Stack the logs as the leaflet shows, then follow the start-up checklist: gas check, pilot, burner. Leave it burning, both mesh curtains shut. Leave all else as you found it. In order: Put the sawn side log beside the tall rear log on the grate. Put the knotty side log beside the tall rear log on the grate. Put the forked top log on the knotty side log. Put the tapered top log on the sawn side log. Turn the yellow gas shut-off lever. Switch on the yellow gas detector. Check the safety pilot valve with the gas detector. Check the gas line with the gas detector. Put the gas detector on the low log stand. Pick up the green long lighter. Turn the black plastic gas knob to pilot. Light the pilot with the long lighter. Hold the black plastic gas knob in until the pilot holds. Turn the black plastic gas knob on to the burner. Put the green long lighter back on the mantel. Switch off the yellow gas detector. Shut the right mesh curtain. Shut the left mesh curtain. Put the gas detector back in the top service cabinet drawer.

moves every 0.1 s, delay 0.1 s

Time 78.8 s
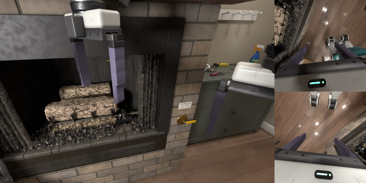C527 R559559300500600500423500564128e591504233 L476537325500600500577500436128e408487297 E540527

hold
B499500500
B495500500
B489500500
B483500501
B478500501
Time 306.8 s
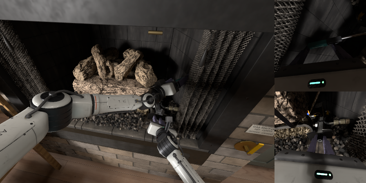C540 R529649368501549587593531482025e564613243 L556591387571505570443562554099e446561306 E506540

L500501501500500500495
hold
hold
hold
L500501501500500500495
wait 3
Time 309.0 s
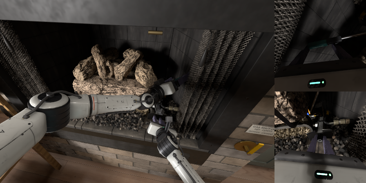C540 R529649368501549587593531482025e564613243 L554588387572502570446565553101e444562306 E506540

L491484499498500490509
L492484498498500490500
L492484498499500490509
L492484498499500490500
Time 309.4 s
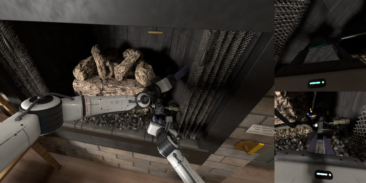C540 R529649368501549587593531482025e564613243 L550579385571492570458575551103e438565305 E506540

L491485499498500490509
L492484498498500490500e493500500
L491484499498500490509e493500500
L491485499498500491500
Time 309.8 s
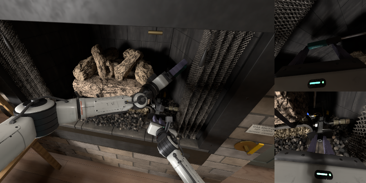C540 R529649368501549587593531482025e564613243 L547573384569485570469581549104e435566304 E506540

L492486499499500492500
L494488499499500493500
L497494499499500495500
hold
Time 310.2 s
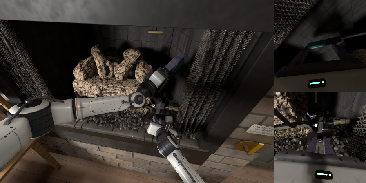C540 R529649368500549587593531482025e564613243 L543566383567478571479586547104e432567304 E506540

L500500501
hold
L499500500
L495498489
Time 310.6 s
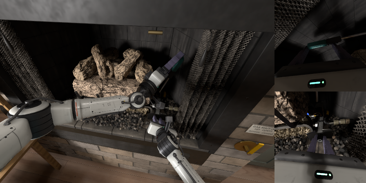C540 R529649368500549587593531482025e564613243 L543566383567477571481586547104e432567303 E506540

L491495477499500498500
L488492470499500497500
L487491468500500497500e478499496
L487491467500500497500
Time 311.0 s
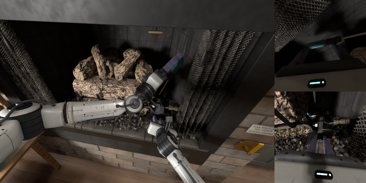C540 R529649368500549587593531482025e564613243 L540563374566476571482587546104e425568302 E506540

L487491467
L486491467500500497500
L486491467500501497500
L485493467499501498500e482500493
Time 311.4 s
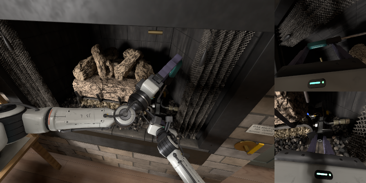C540 R529649368500549587593531482025e564613243 L533559359565474571485588546104e416568300 E506540

L482498469498500499500e480498492
L475512480496499503500
L468527492493499508500
L465538501491500512500
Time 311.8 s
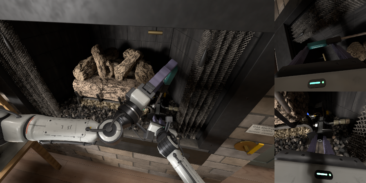C540 R529649368500549587593531482025e564613243 L525559346565477572485589542104e406568296 E506540

L464542506490499513500
L465544507489498512500e472484485
L466545507488497512500e477484487
L466545506487497512500e480484488
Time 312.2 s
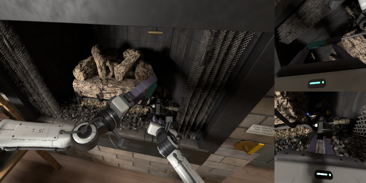C540 R529649368500549587593531482025e564613243 L509577347566500575468590529104e391562288 E506540

L466546504487497511500e482486488
L466546504486497511500
L466546504486497511500
L466545503485498511500
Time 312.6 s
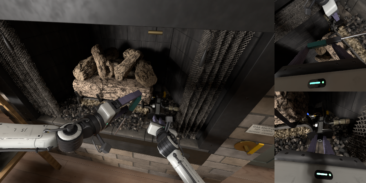C540 R529649368500549587593531482025e564613243 L494596349560525576452587509104e384556283 E506540

L465544502485498511500
L465543502486499511500
L467540502487500510500
L472531502490500508500e500483503
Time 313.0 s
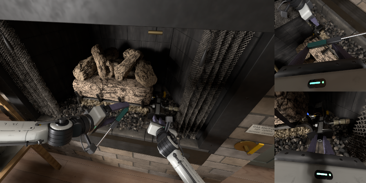C540 R529649368500549587593531482025e564613243 L479615350552550569438578490104e380550280 E506540

L480522501492500506500e501485504
L490512501
L497505500
L500501500500500501500
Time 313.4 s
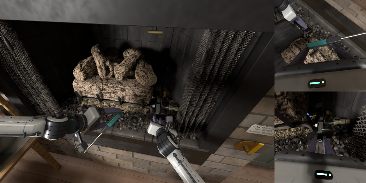C540 R529649368500549587593531482025e564613243 L469625350548562562432571481104e379545280 E506540

hold
hold
hold
hold
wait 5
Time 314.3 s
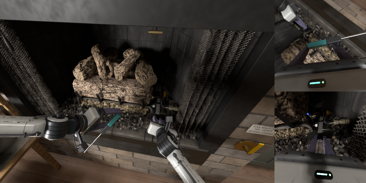C540 R529649368500549587593531482025e564613243 L469625350547563562431570481104e380544281 E506540

hold
hold
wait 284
R501500502501501498500
R500500496501501496500
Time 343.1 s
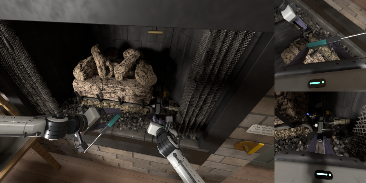C540 R529649367501549587594530482025e564613243 L469625350547563562431570481104e379544280 E506540

R499500496500500491500
R500500500498500486500
R499500500497500482500
R499500500497500481500
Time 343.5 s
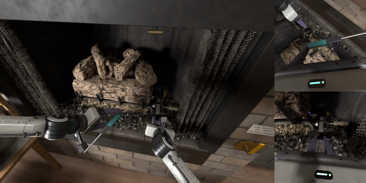C540 R528648366508550586597516482025e562613243 L469625350547563562431570481104e379544280 E506540

R499501500496500481500
R500501500496500482500
R500501500496500482500
R500501500496500481500
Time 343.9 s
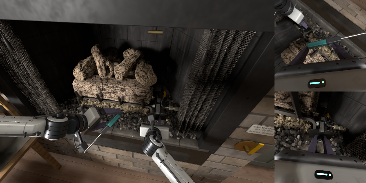C540 R528648366522549584597487482025e557611248 L469625350547563562431570481104e380544280 E506540

R500501500496500482500
R500501500496500483500
R500501500497500486500
R500501500498500490500
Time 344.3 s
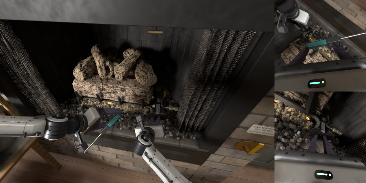C540 R527649366535546582590461483025e551608253 L469625350547563562431570481104e380544280 E506540

R501501500499500495500
R501501500499500498500
hold
hold
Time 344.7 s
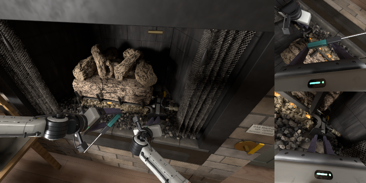C540 R527649366538544581588455483025e549607255 L470625350547563562431570481104e380544280 E506540

hold
R501501499500500500510
R501501500500500500509
hold
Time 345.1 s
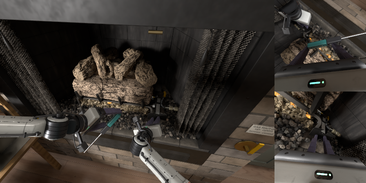C540 R527649366538544581588455483025e549607255 L469625350547563562431570481104e380544280 E506540

hold
hold
hold
R499499500500500503500
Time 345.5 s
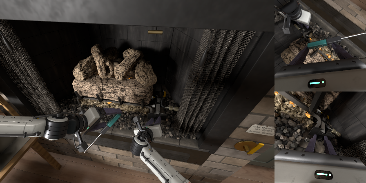C540 R528649366538544581588455483034e549607255 L469625350547563562431570481104e379544280 E506540

R499499500501500507500
R501500499502500511500
R501500499503500514500e508506488
R501500500503500516500
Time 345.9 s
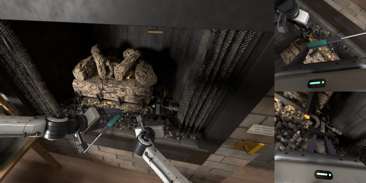C540 R528649366533547582592466483034e552609253 L469625350547563562431570481104e379544280 E506540

R501500500503500517500
R501500500504500517500
R500500500504500516500
R501500500503500516500
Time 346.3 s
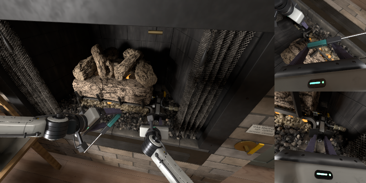C540 R528649366520550584598492481034e556611248 L469626350547563562431570481104e380544280 E506540

R501500500503500517500
R502500500503500517500
R501500500503500516500
R501500500503500513500
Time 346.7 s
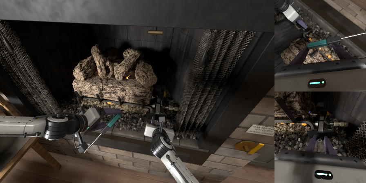C540 R528649366506549587596521482034e562613243 L469626350547563562431570481104e379544280 E506540

R501500500502500510500
R500500500501500506500
hold
R500500500500500501500
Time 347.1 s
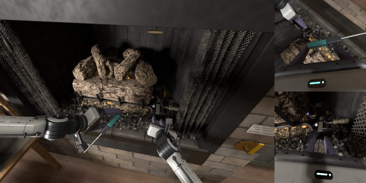C540 R529649366501548588594531482034e564613241 L469626350547563562431570481104e379544280 E506540

hold
hold
R500500500500500500466
hold
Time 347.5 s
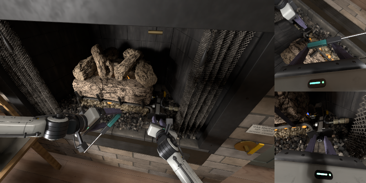C540 R529649366501548588593531482034e564613241 L469626350547563562431570481104e380544280 E506540

hold
hold
hold
hold
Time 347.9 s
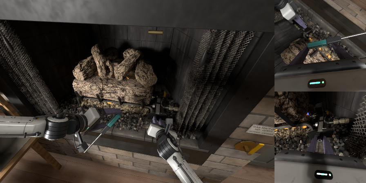C540 R528649366501548588593531482025e564613241 L469626350547563562431570481104e380544280 E506540

hold
hold
R500500500500500497500
R500500500499500493500
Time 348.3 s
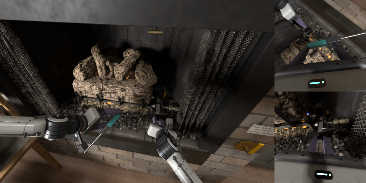C540 R528649366501548588594530482025e564613241 L469626350547563562431570481104e380544280 E506540

R500500500498500488500
R500500500497500484500
R500501500497500483500
R499501500497500483500
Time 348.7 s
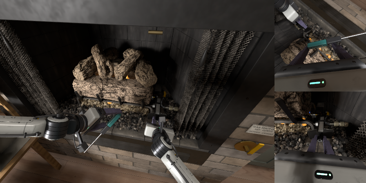C540 R528649366510550586597512482025e561613244 L469626350547563562431570481104e380544280 E506540

R500501500497500482500
R500501500496500482500
R500501500496500483500
R500501500496500483500
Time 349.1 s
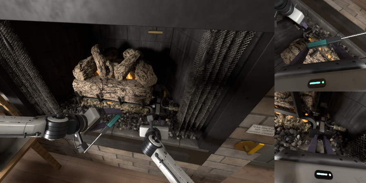C540 R528649366523549584597485482025e557611248 L469626350547563562431570481104e380544280 E506540

R500501500496500483500
R500501500497500484500
R500501500497500486500
R500501500497500489500
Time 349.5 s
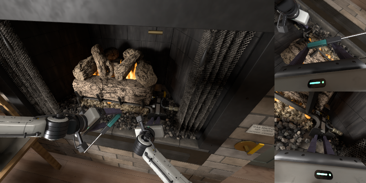C540 R527649366535546582591461483025e552609253 L469626350547563562431570481104e380544280 E506540

R501501500498500493500
hold
hold
R500500500500500500500
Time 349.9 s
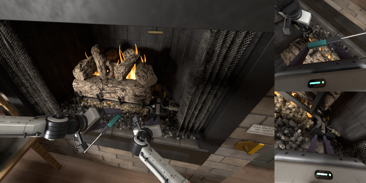C540 R527649366538544581587454484025e549607255 L470626350547563562431570481104e380544280 E506540

hold
hold
hold
hold
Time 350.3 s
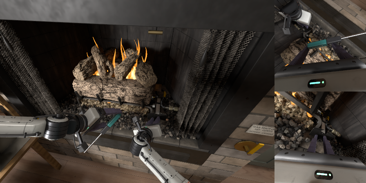C540 R527649366538544581587454484025e549607255 L469626350547563562431570481104e380544280 E506540

hold
hold
hold
R500500500500500500510
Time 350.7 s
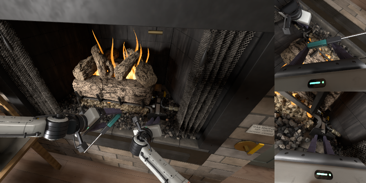C540 R527649366538544581587454484025e549607255 L469626350547563562431570481104e380544280 E506540

R500500500500500500509
hold
hold
hold
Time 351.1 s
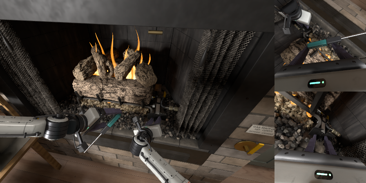C540 R527649366539544581587454484035e549607255 L469626350547563562431570481104e380544280 E506540

R498497494500500500500
R497492485
R499489476
R502489470500500501500
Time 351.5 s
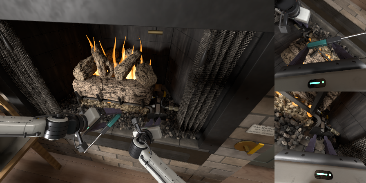C540 R526646362538544581587454484034e550609253 L469626350547563562431570481104e380544280 E506540

R509492463501500503500
R517496458501500505500
R522499456501500506500
R524501457502499508500
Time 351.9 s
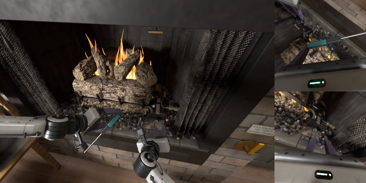C540 R532644345535546581590459484034e559614239 L469626350547563562431570481104e379544280 E506540

R526503457502499510500
R527505458501499512500
R527505459501499513500
R528504459502498513500
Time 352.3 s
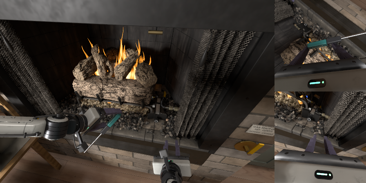C540 R544645324524550583596477486034e582613215 L469626350547563562431570481104e379544280 E506540

R526503459503498513500
R524502460502498512500
R520501466502498510500
R515500475502498507500
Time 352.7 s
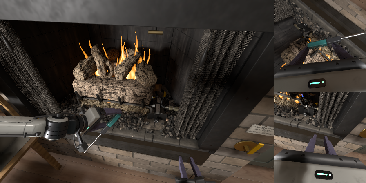C540 R555646306511551586599496489034e601600198 L469626350547563562431570481104e379544280 E506540

R509500485501499504500
R504500494
hold
hold
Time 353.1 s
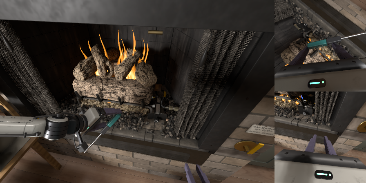C540 R557646302508550586600500490034e606596194 L469626350547563562431570481104e380544280 E506540

R500500500500500500500
R500499500 L500498500
R500495500e498495497 L500494500e500494500
R500489500e497489497 L500489500e500488500
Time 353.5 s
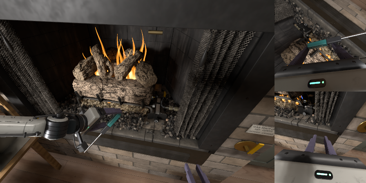C540 R557646302508550586600500490034e606596194 L469625350547563562431570481104e379544280 E506540

R500484500e499483499 L500484500e500483500
R500480500e500480501 L500480500e500480500
R500475500e501478501 L500475500e499476499
R500474500e501478500 L500474500e499475499
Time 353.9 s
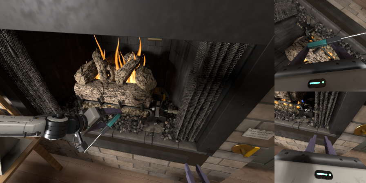C540 R557645302508550586600500490034e605597194 L470625350547563562431570481104e379545280 E506540

R500476500e501479500 L500476500e499477499
R500480500e500480500 L500480500e500480500
R500481501e500480500 L500481500e500480500
R500480501e500480500 L500480500e500479500
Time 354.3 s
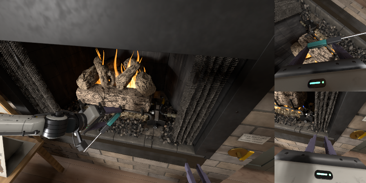C540 R557644302508550586600500490034e605597194 L469624350547563562431570481104e379544280 E506540

R500479500e500479500 L500479500e500479500
R500478500e500479500 L500479500e500479500
R500479500e500479500 L500479500e500479500
R500479500e500479500 L500479500e500479500
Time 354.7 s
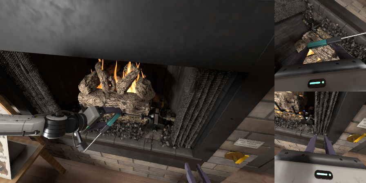C540 R557644303508550586600500490034e605596194 L469624350547563562431570481104e379543280 E506540

R500480500e500479500 L500479500e500479500
R500480500e500479500 L500480500e500480500
R500480500e500479499 L500480500e500480500
R500479500e500479499 L500479500e500479500
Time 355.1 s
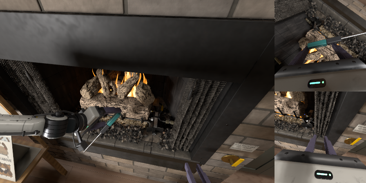C540 R557644303508550586600500490034e605597194 L469624350547563562431570481104e379545280 E506540

R500479500e500479500 L500479500e500478500
R500479500e500479500 L500479499e500479500
R500482500e500479500 L500481500e500481500
R500486500e498480499 L500486500e501484500
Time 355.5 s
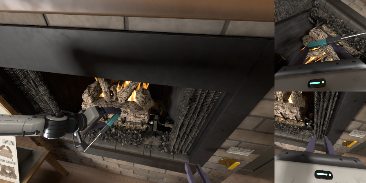C540 R557644303508550586600500490034e605597194 L469624350547563562431570481104e379544280 E506540

R500491500e498488499 L500491500e501490501
Re500496500
L500499500
hold
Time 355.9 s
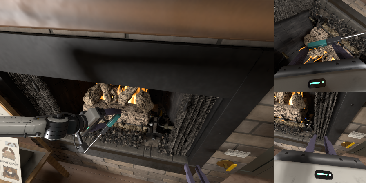C540 R557646302508550586600500490034e605596194 L469626350547563562431570481104e380545280 E506540

hold
hold
B499500501
B493500509
